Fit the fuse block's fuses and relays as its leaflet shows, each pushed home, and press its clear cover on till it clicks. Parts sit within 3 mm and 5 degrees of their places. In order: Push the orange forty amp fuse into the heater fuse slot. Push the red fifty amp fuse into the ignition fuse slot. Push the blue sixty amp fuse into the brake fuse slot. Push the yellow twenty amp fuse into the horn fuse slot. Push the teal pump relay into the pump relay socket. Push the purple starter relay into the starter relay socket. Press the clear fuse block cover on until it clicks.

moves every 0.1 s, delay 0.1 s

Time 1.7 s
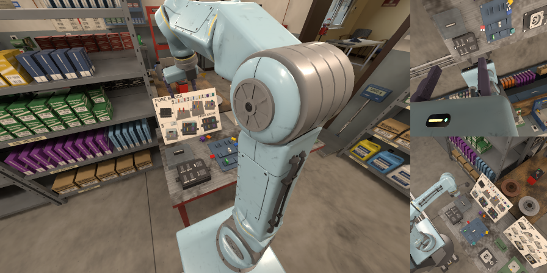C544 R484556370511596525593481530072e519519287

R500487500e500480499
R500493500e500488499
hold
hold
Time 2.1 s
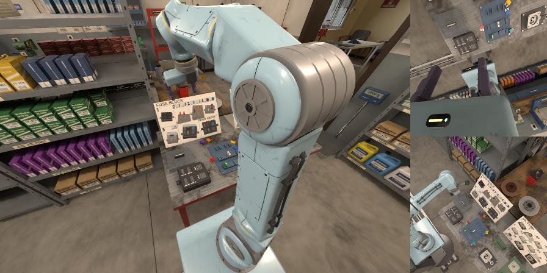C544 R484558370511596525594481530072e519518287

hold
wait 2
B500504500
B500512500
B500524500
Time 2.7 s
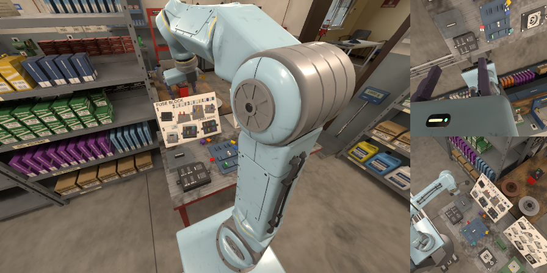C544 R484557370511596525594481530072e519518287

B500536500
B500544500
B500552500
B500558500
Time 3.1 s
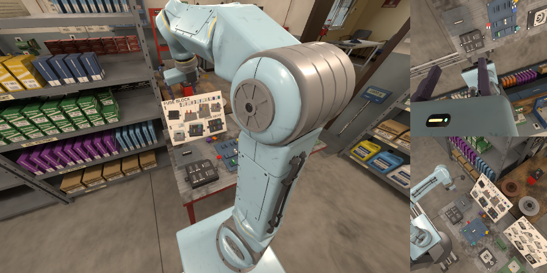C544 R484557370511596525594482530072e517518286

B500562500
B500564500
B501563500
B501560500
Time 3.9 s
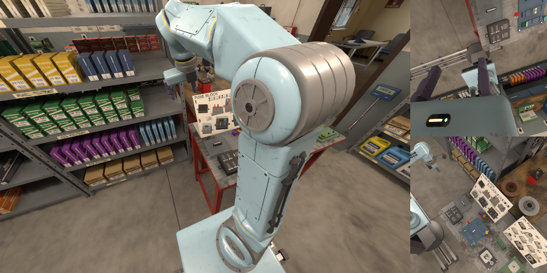C544 R484557370511596525593481530072e519518287

B500520500
B500509500
hold
hold
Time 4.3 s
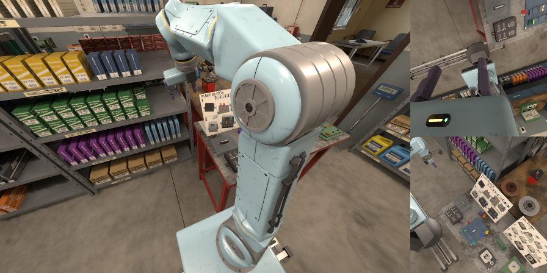C544 R484557370511596525593481530072e519518287

hold
hold
R501493501500499500500
R504487503499497500500
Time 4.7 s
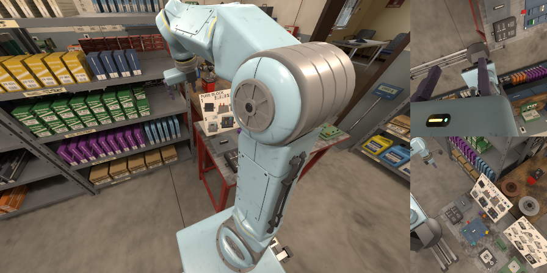C544 R484557370511596525594481530072e519518287

R512490510496491499500
R520498519493485499500
R527507526492480498500
R530513529492478497466
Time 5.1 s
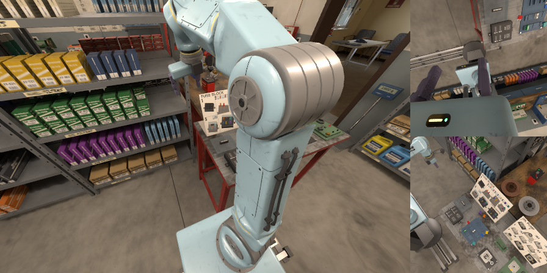C544 R489554374509597521588483543072e518519291

R531516530492477496500
R532519531491477496500
R535522532491476495500
R534524532493475494500
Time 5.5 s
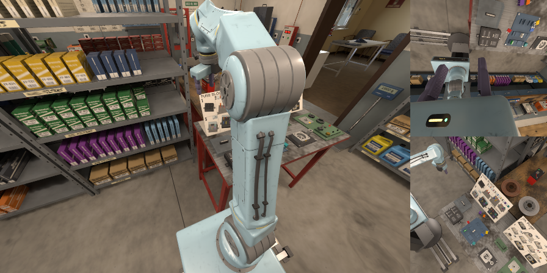C544 R503561388508599511567486573052e516522303

R535525533494475493500
R535527534494475492500
R536529535494474491500
R536531535495474491500
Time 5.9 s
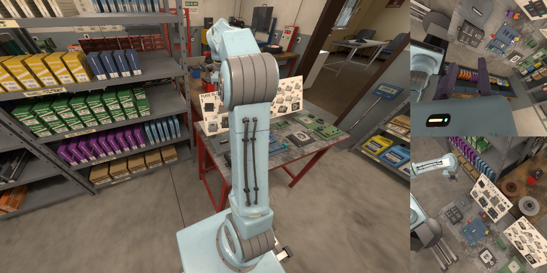C544 R518571402515599505535489593038e516527318

R536532534497475491500
R534533534498476490500
R533534533499476490500
R532536533499476491500
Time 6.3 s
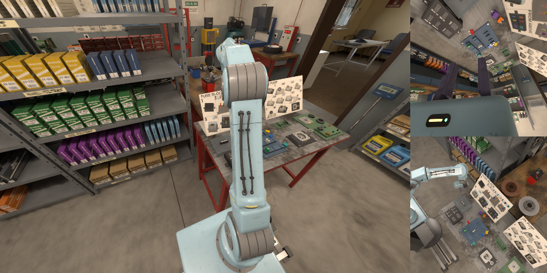C544 R534586417526596508496493600038e519535332

R532537532500477491500
R530540533502477491500
R528542531502479492500e516516519
R526544528502480493500e517518519
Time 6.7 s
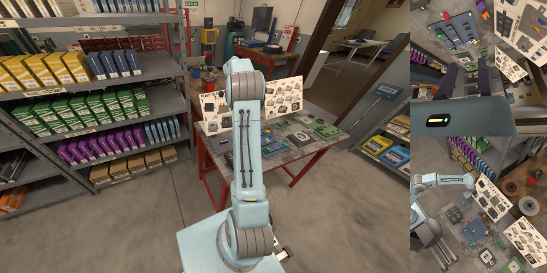C544 R548603432535592518460497592038e524543342

R525547527503482493500e515519518
R521549524503484494500
R517553521503485495500
R514554517503488496500
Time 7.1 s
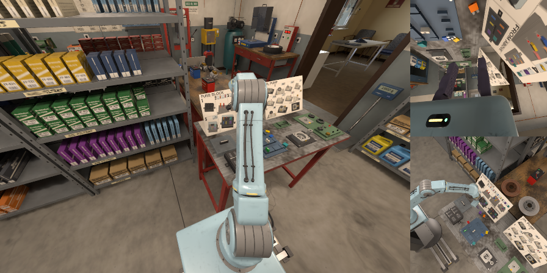C544 R559623443537588531437500578038e531552351

R510557513503492498500
R506557510502494499500
R503553506
R502548503501499499500
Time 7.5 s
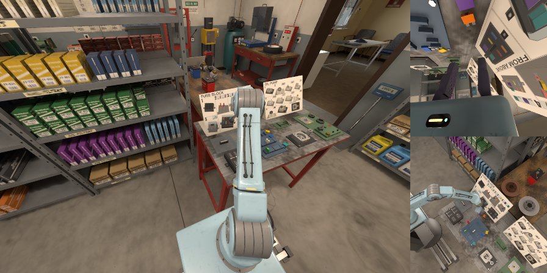C544 R564647449536585538427500568038e534564359

R500534501
R499521500
R499509500
hold
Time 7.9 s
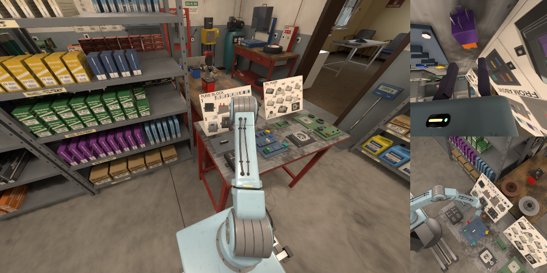C544 R565663450536585539426500567038e533572364

hold
hold
R503508503
R506515506500500501500
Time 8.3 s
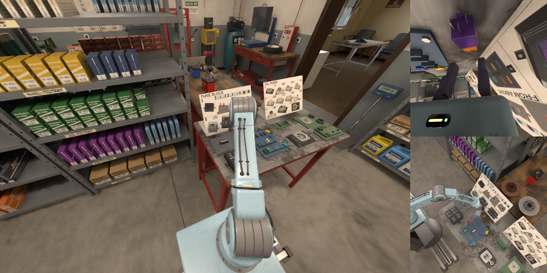C544 R565664450536585539426500567038e533573365

R506518506
R504515505500501501500
R502512504
R503510503
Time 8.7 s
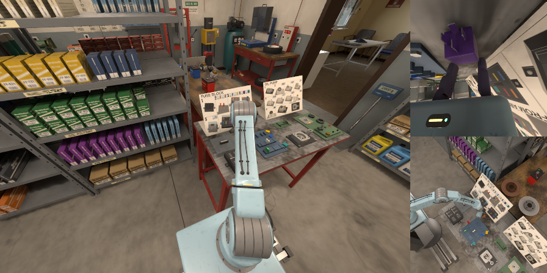C544 R567671452535585539426500568038e535579368

R502507501
R501504501
hold
R500502500
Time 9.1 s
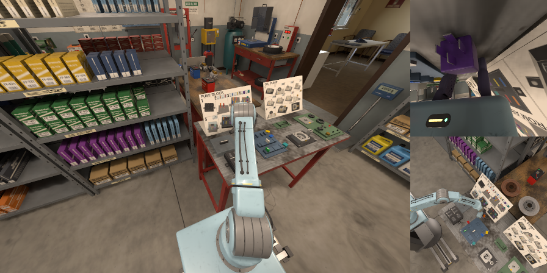C544 R568674453535585539427499568038e536582369

R500501500500500500462
hold
R500501500
hold
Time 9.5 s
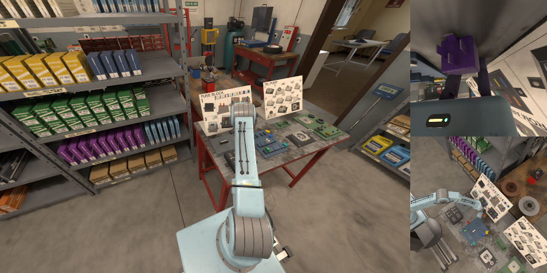C544 R568674453535585539427500568030e535582369

hold
hold
R500494500
R499485498499500501500
R497473492496501503500
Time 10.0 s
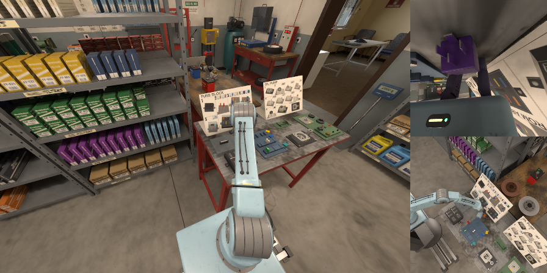C544 R568673453535585539427499568028e536582368

R493467483493503507500e515472485
R487470472488505512500
R483476463483506517500
R479482458481507520500
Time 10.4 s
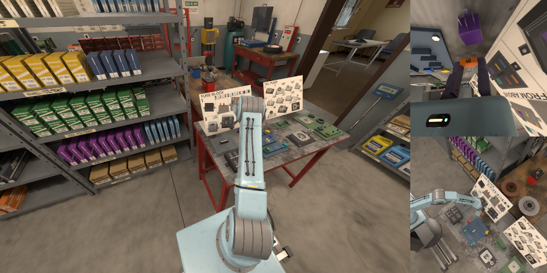C544 R565661446528592528430499571028e541571363

R478487456481507522500
R477491455481507523500
R477492454482508524500
R476494454482508524500
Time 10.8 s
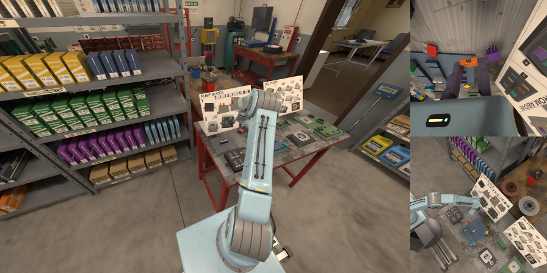C544 R555654427499600500438499578028e550563356

R476495454483508525500
R476496455483507526500e530498487
R477496455484507526500e532501487
R477498457486508526500
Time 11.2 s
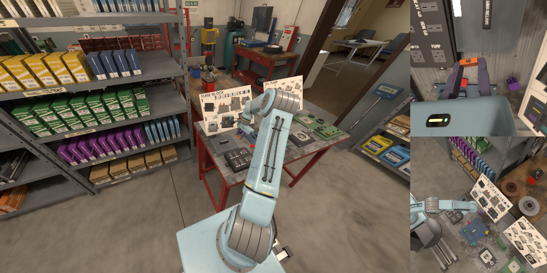C544 R545652408463590478448499586028e560560351

R477500458486508526500
R480503461488507524500
R483506468491506521500
R489509479494504514500
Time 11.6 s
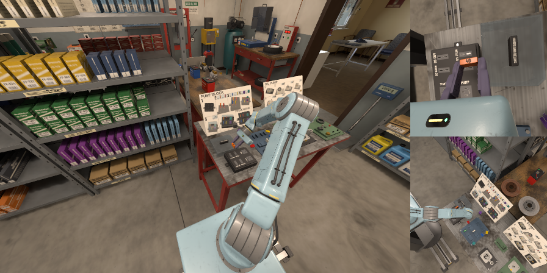C544 R536652390431565469459500591028e573562346

R495511491497501507500
R498508497
R500503499
hold
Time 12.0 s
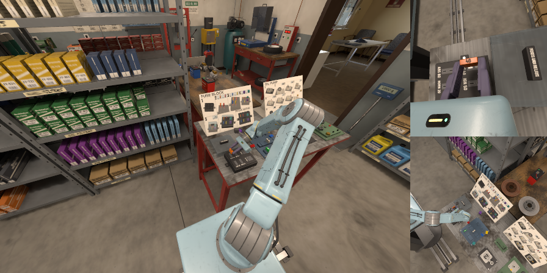C544 R533656384422553468462499592028e578567346

hold
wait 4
R501500500
hold
hold
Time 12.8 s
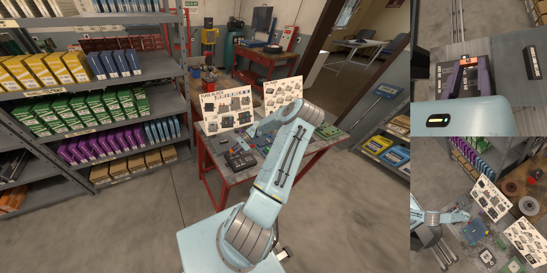C544 R533656384422553468462500592028e578567346

hold
R500503500500501500500
R500507499
R500510499500501500500
R500510499
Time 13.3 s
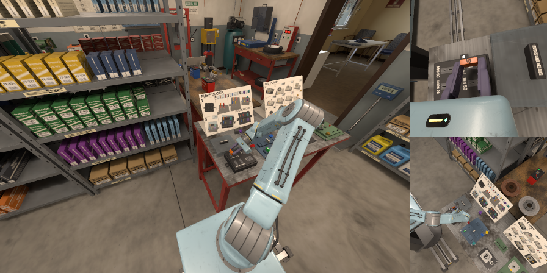C544 R533658384421553469463500593028e578568346

R500509500
R500510500
R500509500
R500508500
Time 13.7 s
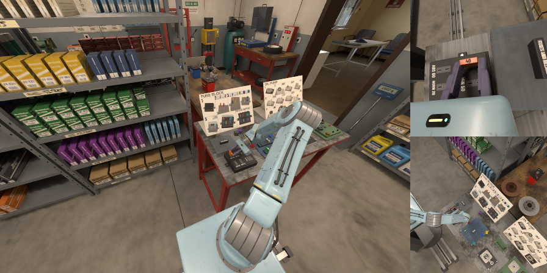C544 R533661384421552469463500593028e579571348

hold
R500505500
R500506500
R500507500
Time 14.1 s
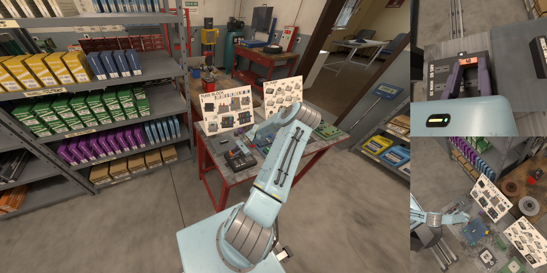C544 R533662384421552469463500593028e579572348

R500507500501500499500
hold
hold
R500500500501500499500
R500499500501500499512
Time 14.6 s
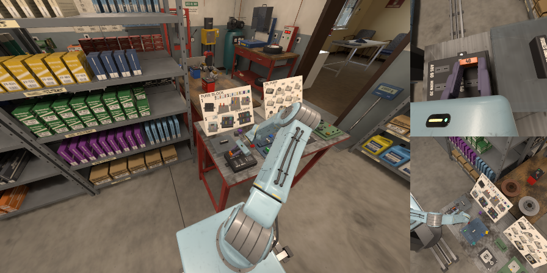C544 R533662384421552468463501593028e579572348

R500499502501500499500
R499499503
R499499503
R499499502
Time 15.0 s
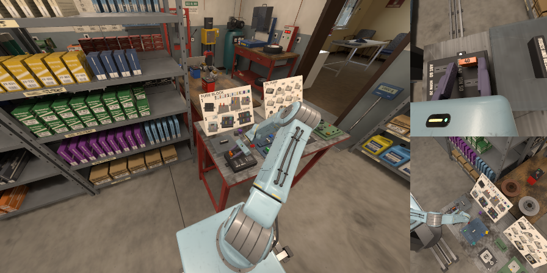C544 R533661384421553469463500593040e579571348

hold
hold
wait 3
R499500500
hold
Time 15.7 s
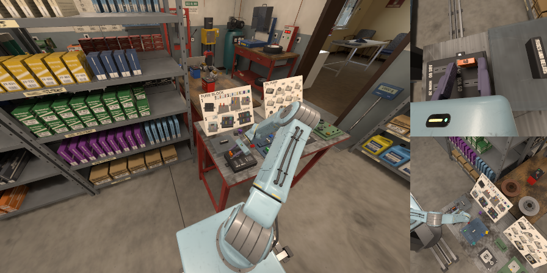C544 R533661385421553469463500593040e579571348

hold
hold
R503494502501501498500
R506488504503502495500
R509487505506505487500
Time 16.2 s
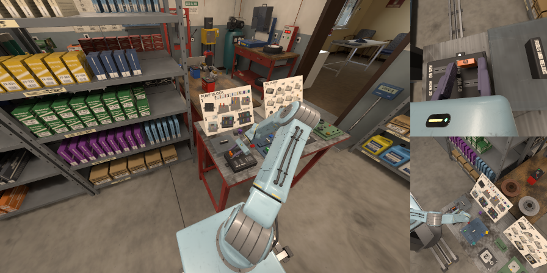C544 R533660385422554469464500593040e578570348

R512490508508509480500
R513493510510512475500
R515496511510514473495
R516497511508517472500
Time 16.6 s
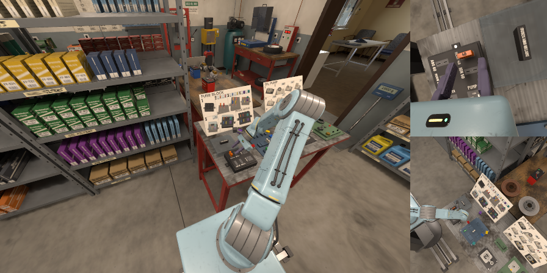C544 R537656388433572482473498596040e569555342

R517497511507519472500
R518497512505521474500
R519497513504524477500
R519498513503526481500
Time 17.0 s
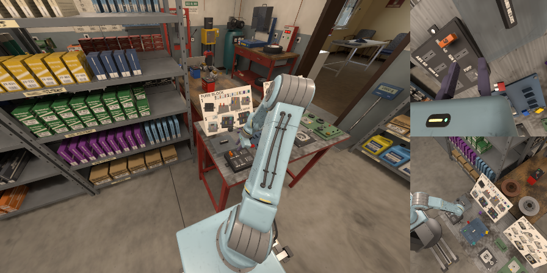C544 R545654393471596507501492600035e551543338

R520499514502528484500
R521500514502530487500
R522501515503531490500
R522501515503533493500
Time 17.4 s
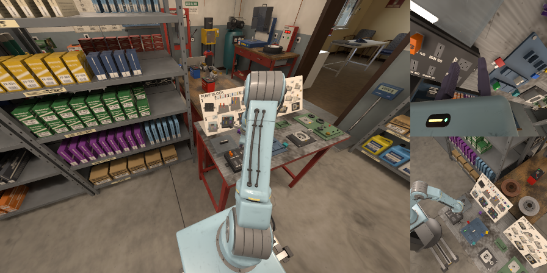C544 R554654399501599517539484591035e534542340

R522502514503533494500
R522504513501532492500
R521504511498532490500
R519504510493531489500e463540528
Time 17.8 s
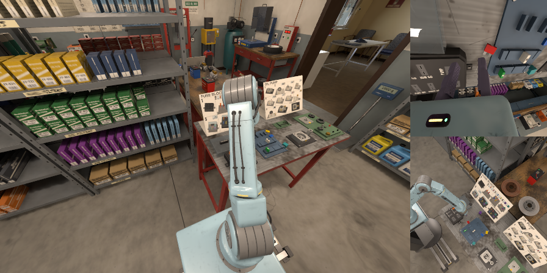C544 R564654406520597515575475561035e521549348

R518504507490529488500
R516505504487527489500
R512505503485524491500
R510506502484520492500
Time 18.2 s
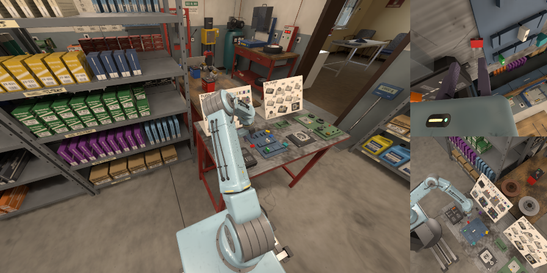C544 R572656409537592490590467529035e508568360

R508507500486517494500
R505508499491511497500
R504509498494506499500
hold
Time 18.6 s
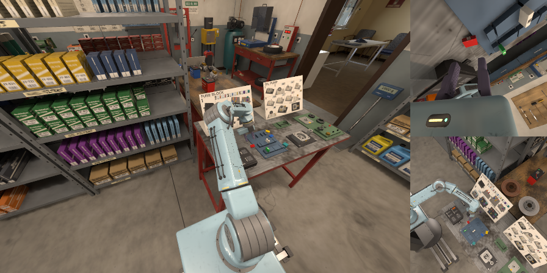C544 R575659409539584463592463512035e510584368

hold
R500500500
hold
hold
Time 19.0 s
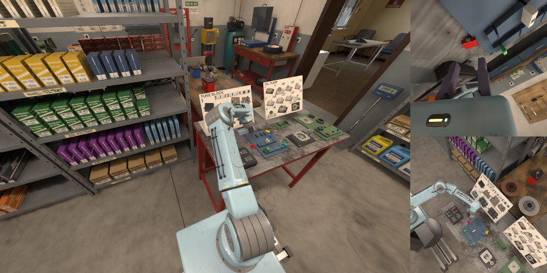C544 R576660409538583460592463512035e511586369

R503503499500501503500
R505506499499501506500
R507510498499501506500
R506512497499501504500
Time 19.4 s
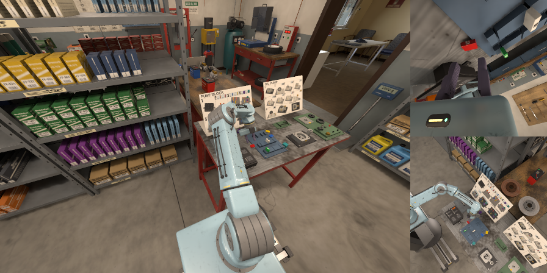C544 R577662409533585459594469511035e514587370

R506513497499501503500
R505514497500500502500
R504513497
R503510497
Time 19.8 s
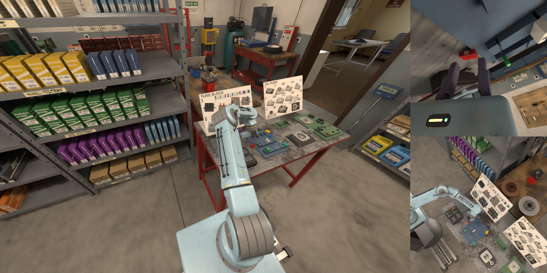C544 R579668407529586458596472510035e518589371

R503506498
R502504499
hold
R500501500
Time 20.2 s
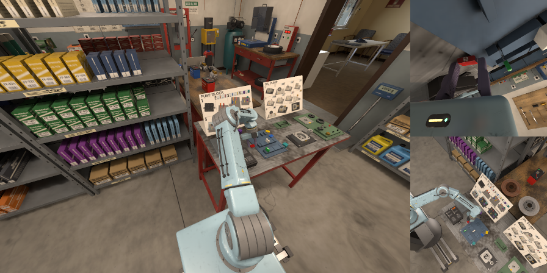C544 R580670407529586458596472510035e519591371

R500501500500500500465
hold
hold
hold
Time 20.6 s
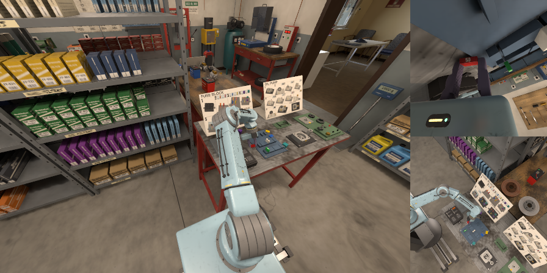C544 R580671407529586458596472510028e519591371

hold
hold
R500492500
R499483500501498500500
R495476499505492502500
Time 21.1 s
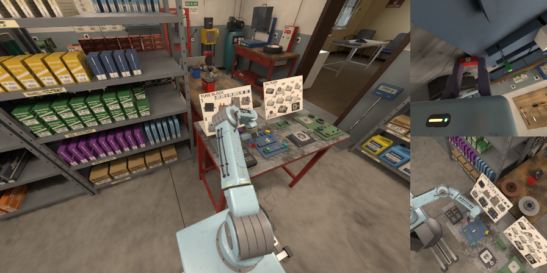C544 R580670407529586458596472510028e519590371

R492475498509485504500
R490478497512479506500
R487484496514475508500
R485489496514474509500
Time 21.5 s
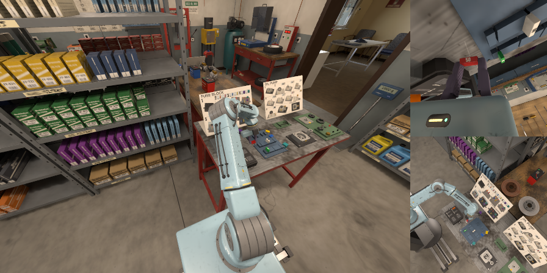C544 R578660406532591472594475523028e514574364

R484491497514474511500
R484493496513474513500e537455469
R484494495512474514500e548460469
R484494495511474514500
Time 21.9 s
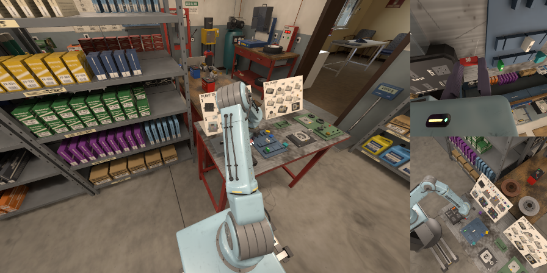C544 R571656404520598506580480557028e522553352

R484495495510476514500
R484496494508476516500
R484496494506477516500
R483496493505476517500
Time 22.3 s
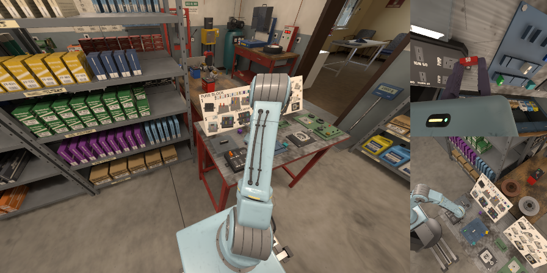C544 R563654401493597523557485581028e544543340

R482497491505475518500
R483497490503474520500
R482498490501473521500
R482499489499474521500
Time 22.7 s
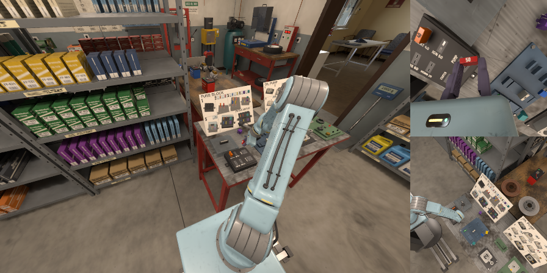C544 R556652398460589521527490596028e562545335

R482500487497474520500
R483500487494474520500
R484501487493475519500
R486504488492477518500e519535517
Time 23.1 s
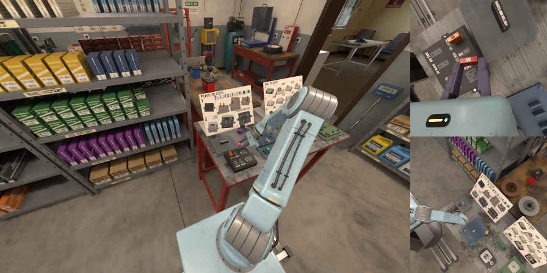C544 R547651393432573497490495599028e574554338

R489505489492480515500e515534517
R492508492493485510500
R495510496496492505500
R497507498498497502500
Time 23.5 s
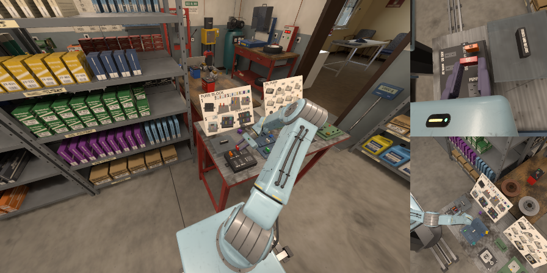C544 R542652388423556470463500593028e579568345

R499503499499499501500
hold
hold
hold
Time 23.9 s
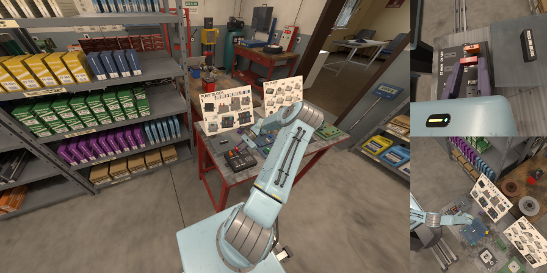C544 R541655387423553464459501591028e580570347

R500504500
R500509500
R500512500
R500511500
R500510500
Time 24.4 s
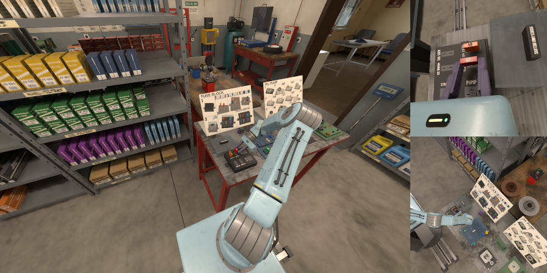C544 R541658387423553464459501591028e580572348

R501511500
R501511500
R501508500
R501508500
